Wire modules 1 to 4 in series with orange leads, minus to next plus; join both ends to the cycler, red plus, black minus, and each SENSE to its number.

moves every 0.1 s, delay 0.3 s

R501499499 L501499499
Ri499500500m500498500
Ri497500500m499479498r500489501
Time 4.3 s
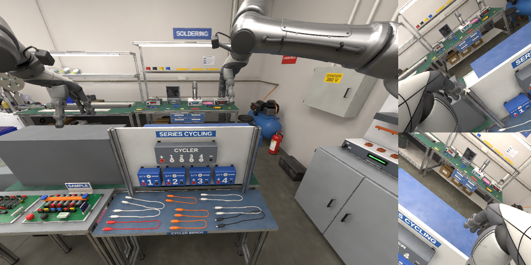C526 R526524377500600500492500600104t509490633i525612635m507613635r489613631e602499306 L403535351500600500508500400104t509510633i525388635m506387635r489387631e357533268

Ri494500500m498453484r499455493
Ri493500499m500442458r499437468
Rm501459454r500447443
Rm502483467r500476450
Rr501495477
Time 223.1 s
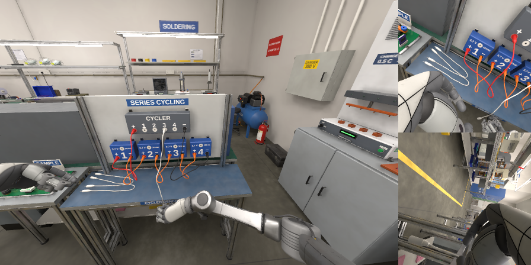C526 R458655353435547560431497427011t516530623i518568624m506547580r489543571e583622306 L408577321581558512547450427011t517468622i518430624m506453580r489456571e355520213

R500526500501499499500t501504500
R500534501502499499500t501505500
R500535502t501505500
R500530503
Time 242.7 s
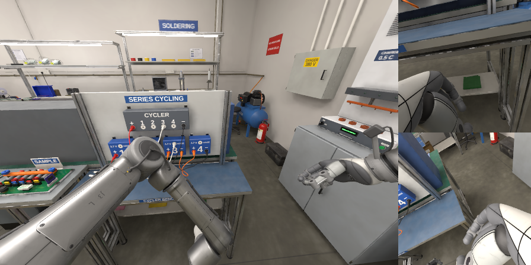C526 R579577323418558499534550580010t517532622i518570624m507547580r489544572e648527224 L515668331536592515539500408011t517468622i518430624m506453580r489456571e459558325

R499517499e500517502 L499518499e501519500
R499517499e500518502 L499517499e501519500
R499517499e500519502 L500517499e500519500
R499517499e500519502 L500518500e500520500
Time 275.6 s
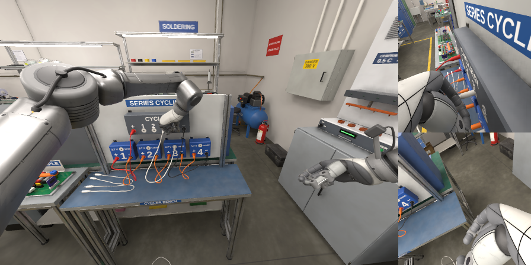C526 R579577323418558499534550580010t517532622i518570624m507547580r489544572e648527223 L468570395505592538598488514000t518459621i520448622m507450565r489453558e433512317

Lt500501501i499495501m500501507r500502506
L499496492t499505501i498488502m500500507r500501506
L500491481t498509501i498484502m500500507r500501506
L500487469i498488501m500500506r500501505
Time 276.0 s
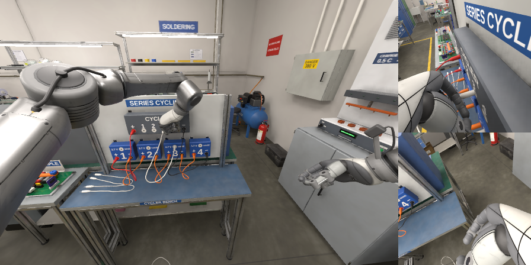C526 R579577323418558499534550580010t517532622i518570624m507547580r489544572e648527223 L468570395505592538598488514000t518460621i521446622m507452570r489455562e433512317

L499486460
L498489454500502500500i499498500
L498492452500506500500
L498495451499508500500
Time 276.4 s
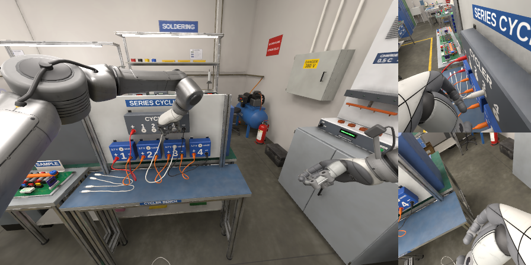C526 R579577322418558499534550580010t517532622i518570624m507547580r489544572e648527223 L469567388505592539598488514009t517467622i519431624m507453579r489456570e429508314

L497497451499509500500
L497500451499509501500
L497501451500509501500
L498502451500509500500e484490485
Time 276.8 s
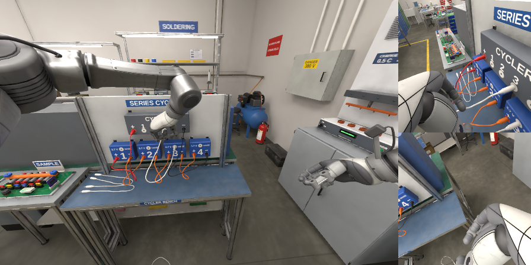C526 R579577323418558499534550580010t517532622i518570624m507547580r489544572e648527224 L468564368508592539599488507011t517469622i518429624m507453580r489457571e418501307

L497503451499509500500e486490486
L497504453499509500500
L497504457499508500500
L498503470499506500500
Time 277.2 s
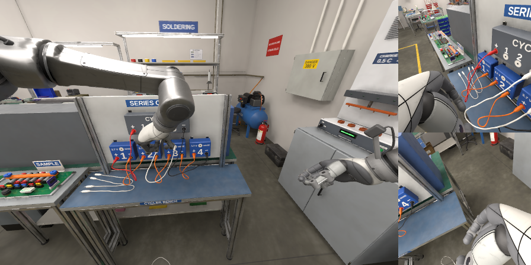C526 R579577323418558499534550580010t517532622i518570624m507547580r489544572e649527224 L467565344513591539599489491011t517469622i518429624m507453580r489457571e408495299

L499501487
hold
L499500499
hold
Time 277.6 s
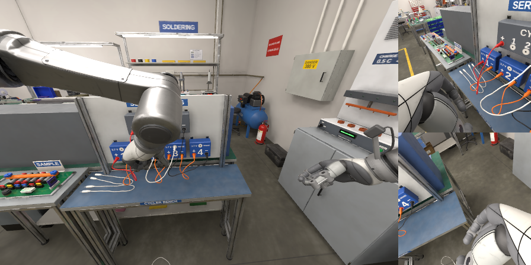C526 R579577323418558499534550580010t517532622i518570624m507547580r489544572e649527224 L467566330517591538598489481011t517469622i518429624m507453580r489457571e405494296

L499500498
L501503500500501500500
L503509503499502500500
L505515506497503500500
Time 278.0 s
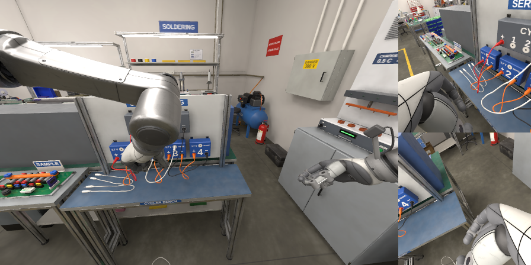C526 R579577323418558499534550580010t517532622i518570624m507547580r489544572e649527224 L467567329517591537598489481011t517469622i518429624m507453580r489457571e404494296

L507522508496505499500
L510528508496506499500e504523519
L512535508495508498500e506529522
L515541508494509498500e506534524
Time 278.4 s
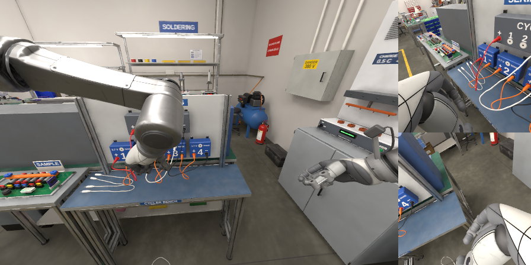C526 R579577323418558499534550580010t517532622i518570624m507547580r489544572e649527224 L468571331518592534597489478011t517469622i518429624m507453580r489457571e406496299

L518548507493510497500e507540526
L521554505492511496500e508547526
L524559502492513495500e508554525
L526563497492514494500e507560522
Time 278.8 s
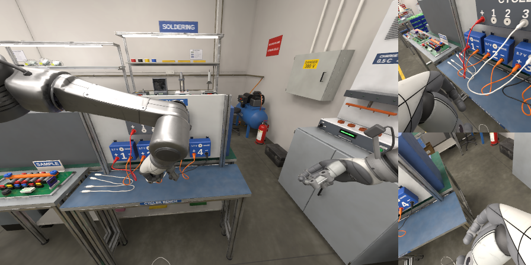C526 R579577323418558499534550580010t517532622i518570624m507547580r489544572e649527224 L476589335524595522593484467012t517469622i518429624m507453580r489457571e409512311

L528564491492515492500e505563517
L530562486491516490500e501568512
L530556482492517489500e496572506
L527548480494518486500e489573496
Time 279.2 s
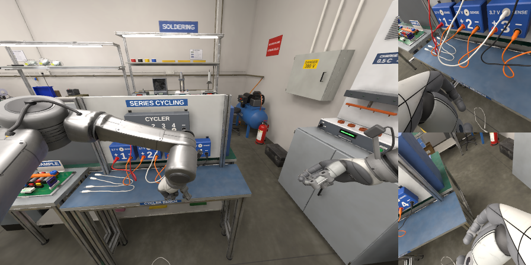C526 R579577323418558499534550580010t517532622i518570624m507547580r489544572e648527224 L487616334533594504584472452012t517469622i518429624m507453580r489457571e412537320

L523538481495519484500e481569488
L518527484498519484500e476566481
L512521487502518484500e472566473
L505515492505516484500e470562466
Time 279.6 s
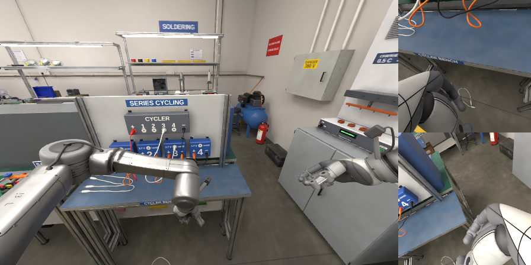C526 R579577323418558499534550580010t517532622i518570624m507547580r489544572e648527223 L501639326547586482562453437012t517469622i518429624m507453580r489457571e408568320

L497514496507514485500e468558459
L491514499510512487500e470555454
L485514500512510490500e472550450
L480515501513508493500e475545448
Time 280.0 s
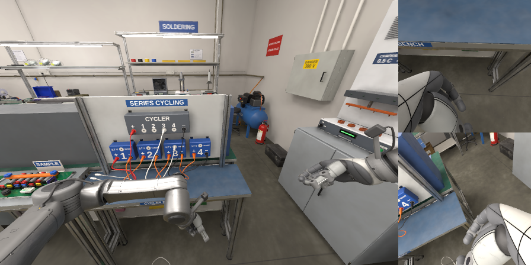C526 R579577323418558499534550580010t517532622i518570624m507547580r489544572e648527224 L506646321558576471535444425012t517469622i518429624m507453580r489457571e400588311

L475517502515507495500e477539446
L471518501515506498500e479534445
L467518500515504501500e482529445
L465518499514503503500e485523446
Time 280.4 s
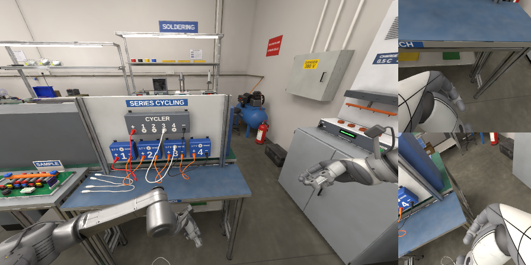C526 R579577323418558499534550580010t517532622i518570624m507547580r489544572e649527224 L501653322563572472514454413012t517469622i518429624m507453580r489457571e388610290

L465518497513503505500e487518449
L465518496512502506500e489514452
L466517495511502507500e491511455
L468515494509502507500e493508460
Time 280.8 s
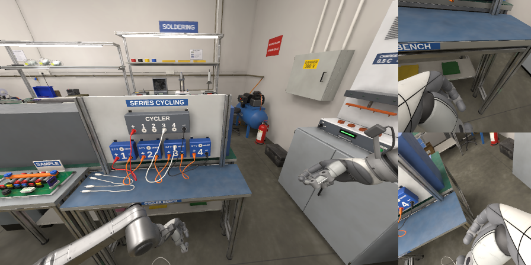C526 R580577323418558499534550580010t517532622i518570624m507547580r489544572e649527224 L485662323560578485507476403012t517469622i518429624m507453580r489457571e379624262

L471513493508502507500e494505465
L474511493507501507500e495503471
L478509494505501507500e497502476
L483507494504501505500e498501482
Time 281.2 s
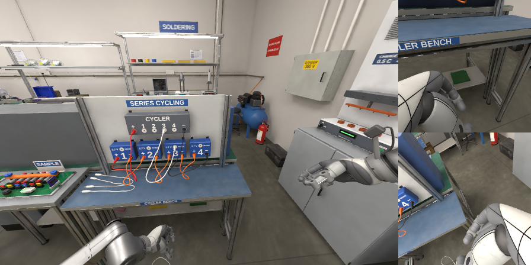C526 R580577323418558499534550580010t517532622i518570624m507547580r489544572e649527224 L471670321551586495505491400012t517469622i518429624m507453580r489457571e375627244

L489504496503500503500e499501488
L494501498501500502500e500501494
L497500498
L499500499
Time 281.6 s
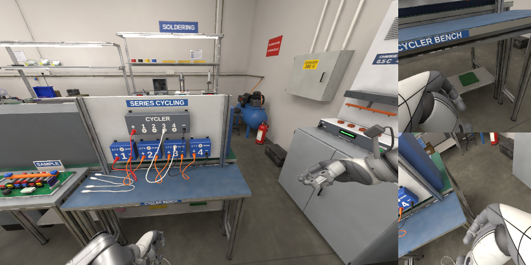C526 R580577323418558499534550580010t517532622i518570624m507547580r489544572e649527224 L462674319543590501503499400012t517469622i518429624m507453580r489457571e374628235

hold
hold
hold
R499501499 L500501499
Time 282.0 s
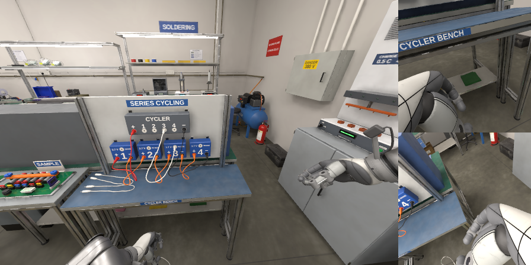C526 R580577323418558499534550580010t517532622i518570624m507547580r489544572e649527224 L461674319542591501503500400012t517469622i518429624m507453580r489457571e374628235

R499505499e500507501 L500506499e500507500
R500510499e500513501 L499511500e500513501
R500514499e500517500 L499514500e500517501
R499518499e500519501 L500517499e500518501
R499522499e500520501 L500522499e500520500
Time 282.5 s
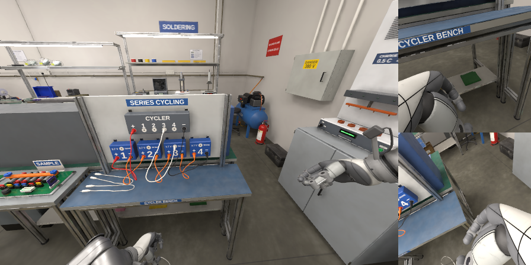C526 R580577323418558499534550580010t517532622i518570624m507547580r489544572e649527225 L461675319542591501503499400012t517469622i518429624m507453580r489457571e374628235

R499524499e500520502 L499525500e501521499
R499522499e500520501 L500523499e501521499
R500520499e500520501 L500521499e500520500
R500518499e500520500 L499518499e500520500
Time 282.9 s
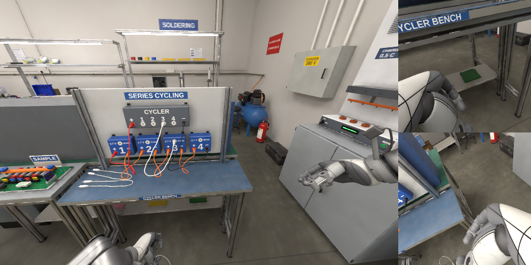C526 R580578323418558499534550580010t517532622i518570624m507547580r489544572e649527225 L461676319542591501503500400012t517469622i518429624m507453580r489457571e374628235

R499518499e500520500 L499518499e500520500
R499519498e500520501 L500520499e500520501
R500518499e500520501 L500519500e500519501
R500518499e500519501 L499518500e500519501
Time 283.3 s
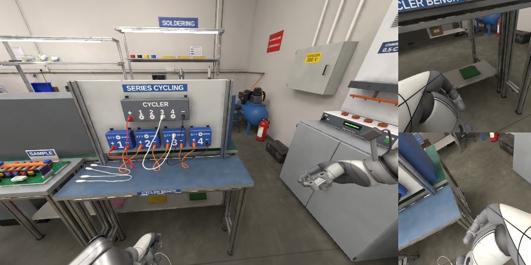C526 R580579323418558499534550580010t517532622i518570624m507547580r489544572e649527225 L461676319542591501503500400012t517469622i518429624m507453580r489457571e374628234

R499519499e500519501 L499519499e500520500
R499519499e500520501 L500519499e500520500
R499518499e500520501 L500518500e500520501
R500519499e500520501 L500520500e500520501
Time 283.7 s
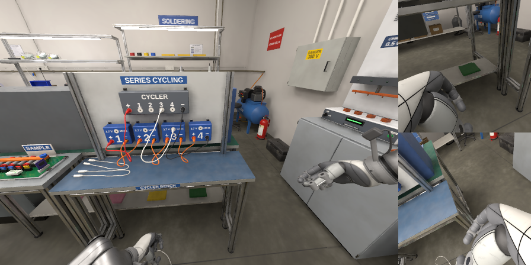C526 R580579323418558499534550580010t517532622i518570624m507547580r489544572e649526225 L461676319542591501503500400012t517469622i518429624m507453580r489457571e374627235

R500519499e500520501 L499520499e500520500
R499520499e500520501 L499520499e500520500
R499519499e500520501 L500519499e500520500
R499519499e500520501 L500519500e500520501
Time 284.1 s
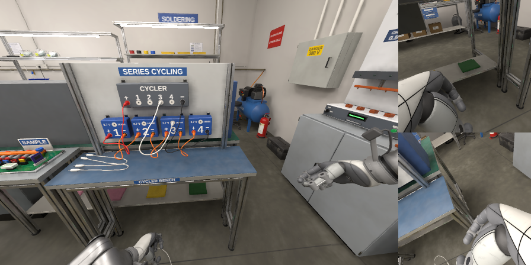C526 R580579323418558499534550580010t517532622i518570624m507547580r489544572e649526225 L461676319542591501503500400012t517469622i518429624m507453580r489457571e374627235

R500519499e500520501 L500519500e500520500
R500519499e500520501 L500519500e500520500
R500518499e500520501 L500519499e500520500
R499518499e500520501 L499519499e500520500
